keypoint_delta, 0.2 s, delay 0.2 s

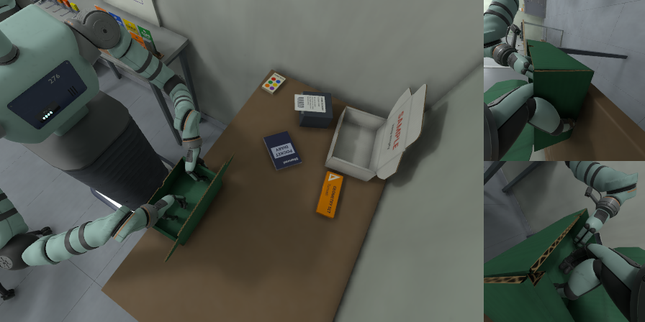R -199 778 186, 36 92 -12, 46 -6 88, 28, tips 12 19 104, 17 59 105, 4 60 106. L -122 778 314, 54 80 -24, 45 -4 89, 6, tips 10 -27 104, 18 -45 104, 4 -45 105. Base. Camera 1574, 1 90 43, 100 -1 0

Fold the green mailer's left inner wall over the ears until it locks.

R511492491496501499500499507t512498501i500500500m500500500 L501508500501498494506498504t503492497i500502499m500503499 B500500500
